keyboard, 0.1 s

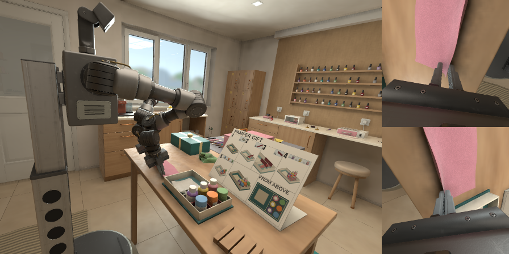R -115 442 812, 29 94 18, 80 -34 49, 2. L -206 441 966, 29 94 17, -80 34 -49, 16. Base. Camera 466, 2 22 97, 100 -8 0

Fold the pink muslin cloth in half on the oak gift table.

R> z14
